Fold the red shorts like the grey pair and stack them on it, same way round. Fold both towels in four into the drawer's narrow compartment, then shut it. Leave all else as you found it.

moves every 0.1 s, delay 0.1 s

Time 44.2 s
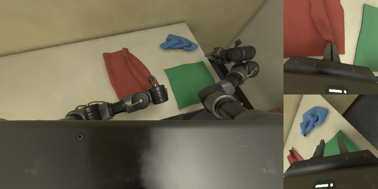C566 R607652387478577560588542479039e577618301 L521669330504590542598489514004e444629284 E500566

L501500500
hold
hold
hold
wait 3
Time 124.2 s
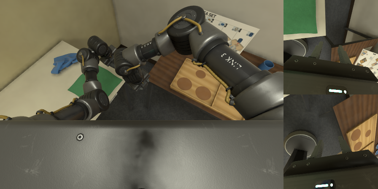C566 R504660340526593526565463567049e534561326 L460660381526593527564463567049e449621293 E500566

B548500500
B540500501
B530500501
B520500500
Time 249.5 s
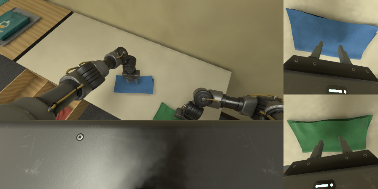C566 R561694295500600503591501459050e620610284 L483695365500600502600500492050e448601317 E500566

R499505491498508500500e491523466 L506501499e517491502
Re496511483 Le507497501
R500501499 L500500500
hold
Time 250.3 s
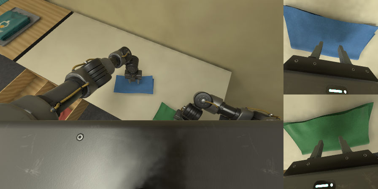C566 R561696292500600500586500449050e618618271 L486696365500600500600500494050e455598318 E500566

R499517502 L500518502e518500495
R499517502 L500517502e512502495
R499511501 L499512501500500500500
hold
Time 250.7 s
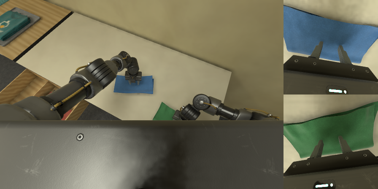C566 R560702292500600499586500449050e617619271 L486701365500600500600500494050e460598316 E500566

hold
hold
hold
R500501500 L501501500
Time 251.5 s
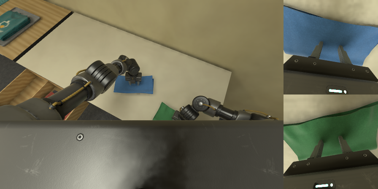C566 R560704292500600500586500449050e617619270 L485704366500600500600500494050e460599315 E500566

R500506500500500500497 L500507500
R500507500500500500496 L500507500
R500499500 L500499500
hold
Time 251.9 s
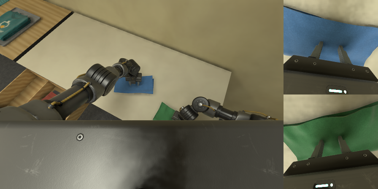C566 R560706293500600500586500449047e617620270 L486706367500600500600500494050e460602315 E500566

R500500501500500500503
hold
hold
hold
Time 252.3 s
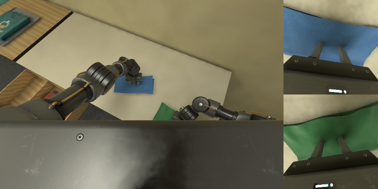C566 R560705292500600500586500449049e617620269 L486705366500600500600500494050e460601314 E500566

R500501500
R500502500 L499502500
hold
R500502500 L499502499
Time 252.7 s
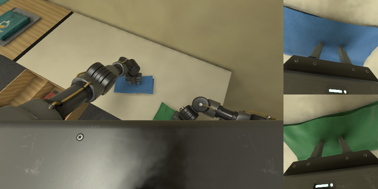C566 R560705292500600500586500449049e617620269 L486705366500600500600500494050e460601314 E500566

R500502500500500500494 L499503500500500500494
hold
hold
L500502499
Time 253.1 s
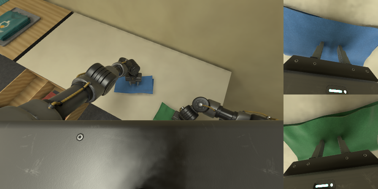C566 R560705293500600500586500449044e617620269 L486705366500600500600500494044e460601314 E500566

R500502500500500500495 L500502499500500500495
L500503499
hold
R500503500
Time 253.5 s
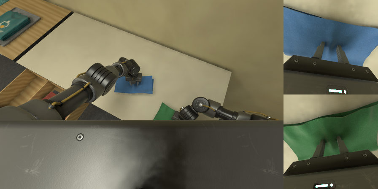C566 R560705293500600500586500449039e617620269 L486705366500600500600500494040e460601314 E500566

R500503500499500500494 L499502500499500500494
R500502500
L500503499
hold
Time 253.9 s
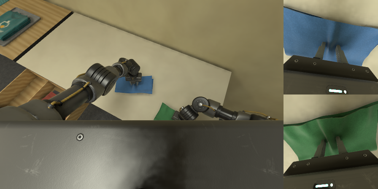C566 R560705293500600500586500449034e617620269 L486705366500600499600500494034e460601314 E500566

R500502500500500500495 L499503499500500500495
hold
hold
hold
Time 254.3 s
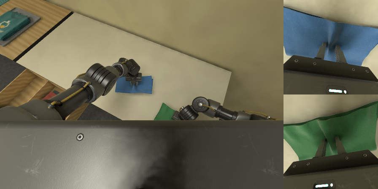C566 R560705293500600500586500450030e617620269 L486705366500600500600500494030e460601314 E500566

R500502500500500500493 L499503499500500500494
hold
hold
L499502499
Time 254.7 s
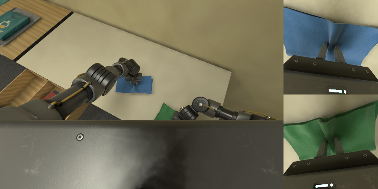C566 R560705293500600500586500450024e617620269 L486705366500600500600500494025e460601314 E500566

R501503501500500500495 L499502499500499500494
L499503499
R501502500500500500494 L499503500500500500494
hold
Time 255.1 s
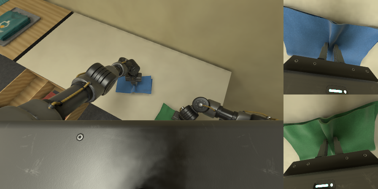C566 R560705293500600500586500450016e617620269 L486705366500600500600500494016e460601315 E500566

R500502501500500500493 L500503499500500501493
hold
R500502501500500500494 L500503499500500500493
hold
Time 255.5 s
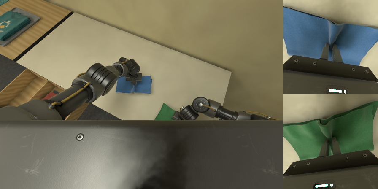C566 R560705293500600500586500450009e617620269 L486705366500600500600500494011e460601315 E500566

R500503500500500500495 L499503499499500500495
R500502501499500500495 L499502499499500500495
L500502499499500500495
L499503499500500500500
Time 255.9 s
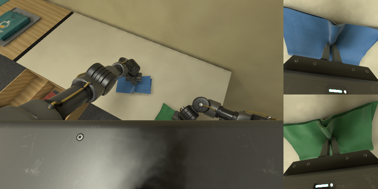C566 R560705293500600500586500450009e617620269 L486705366500600500600500494009e460601315 E500566

hold
hold
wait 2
R499503501e498503495
Re494509484
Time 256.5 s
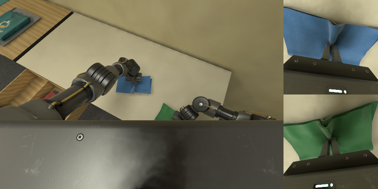C566 R560705293500600499586500450009e617620270 L486705366500600500600500494009e460601315 E500566

Re490515474
Re486517468
Re483518467
Re480518467
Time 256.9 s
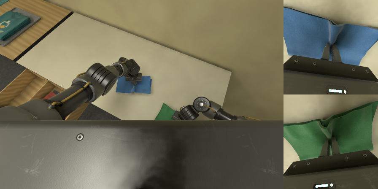C566 R560705293499600499586500450009e614624262 L486705366500600500600500494009e460601315 E500566

R499502500e477518468
Re474517469
Re472515470
Re470514471
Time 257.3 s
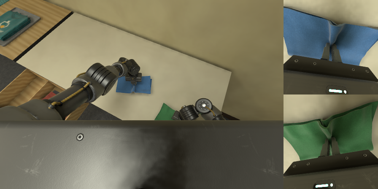C566 R560705293499600500586500450009e605631250 L486705366500600500600500494009e460601315 E500566

Re468512472
Re466512474
Re467510475
Re468508477
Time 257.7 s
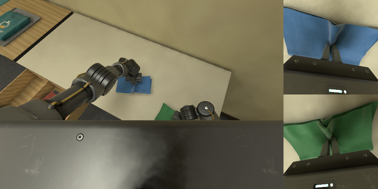C566 R560706293499600500586500450009e593636240 L486705366500600500600500494009e460601315 E500566

Re466506474
R500502501500500500500e456507468
Re449507462
Re461503467
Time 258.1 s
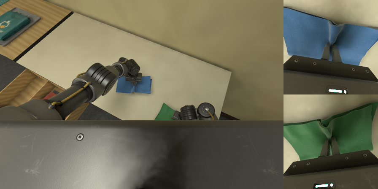C566 R560706294499600501587501450008e585637235 L485705366500600500600500494009e460601314 E500566

R500502499e493498482 L499503499
Re494498484
R501502500e494498486
Re498498487
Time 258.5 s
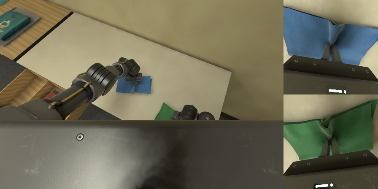C566 R560705293500600500586500450008e572638226 L486705366500600500600500494009e460601315 E500566

Re500498488
hold
Re499498491
hold
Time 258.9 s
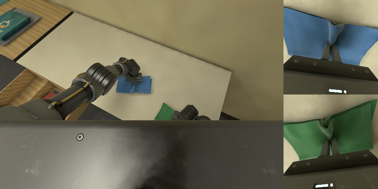C566 R560705293500600500586500449008e570637221 L486705366500600500600500494009e460601315 E500566

Re498497491
R501496501 L500499500e496503499
R501489501 L500495500e491504499
R502482502 L500491500e487507499
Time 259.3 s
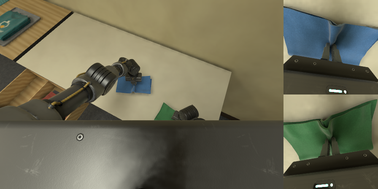C566 R560705293499600500586500449008e567636218 L486705366500600500600500494009e460601315 E500566

R502477503 L500487499e484507498
R501474503 L499484498e483508498
R502474505 L498483499e485506499
R503475506 L499483500
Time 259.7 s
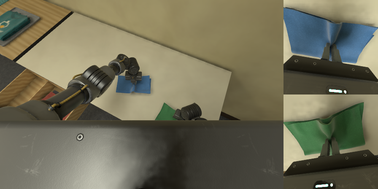C566 R561697293500600500586500450008e561636217 L486701366500600500600500494009e454604313 E500566

R504476508e490501507 L499482500
R504478509e494501508 L500481500
R504478511e494502512 L500480500
R503479514e492503517 L500480499499498500500
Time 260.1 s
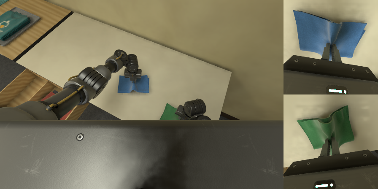C566 R562687296500600500586500450008e556636220 L485693366500600500600500494009e449606313 E500566

R502479517500499500500e493504520 L500480499499496500500
R503480521e495504524 L500480500499493500500
R503481523e497504527 L500480500500490500500
R503482526500499499500e499503530 L500480500500489500500
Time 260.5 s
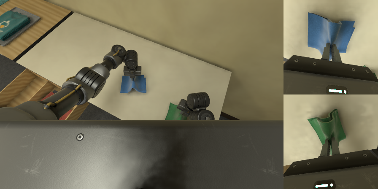C566 R563679302500600500587500450008e553638227 L485685366500600500600500499009e447606313 E500566

R502483527 L500481500500488500500
R502484529 L501481500499488500500
R502486530500499500500 L501481500499488500500
R502488531 L500482500500490500500e509503496
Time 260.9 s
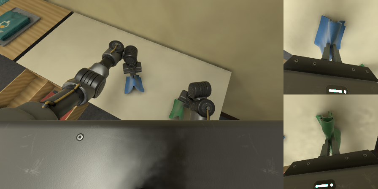C566 R564672313500600500587500451008e553639240 L485678366500600500599500515009e448606313 E500566

R502490531e519501529 L500484500500491500500e511506493
R501492530e540501526 L500486499500491500500e512504494
R502494528501499500500e540499525 L500485499500491501500e512500497
R502496526e521497524 L501486500500492501500e513500496
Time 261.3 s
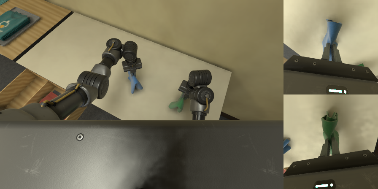C566 R565668325501600500587499451008e560639252 L485671366501600500596499527008e452607311 E500566

R501496525 L501488500500493500500e515503493
R500497518 L499493499499495500500e512504493
R499498508 L498497499
hold
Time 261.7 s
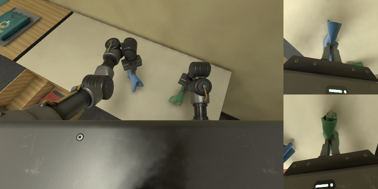C566 R565667334500600501588500452008e565638261 L485667366501600500593500536008e456608309 E500566

hold
hold
hold
L500500500500499500500
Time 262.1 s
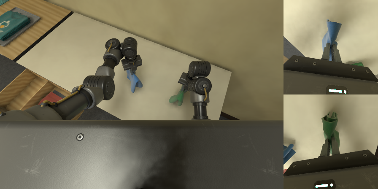C566 R565666335500600501588500452008e565638261 L485666366500600499593500537008e457608309 E500566

hold
hold
hold
hold
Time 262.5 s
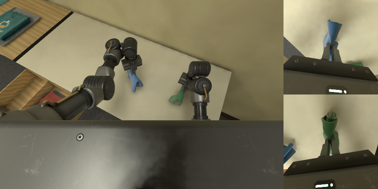C566 R565666334500600501588500452008e565638261 L485666365500600499593500537008e457608309 E500566

hold
hold
hold
hold
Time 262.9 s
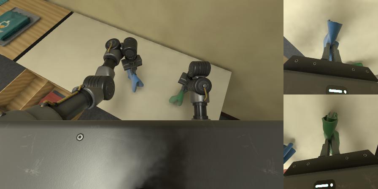C566 R565667334500600501588500452008e565638261 L485666365500600499593500537008e457608309 E500566

hold
hold
hold
hold
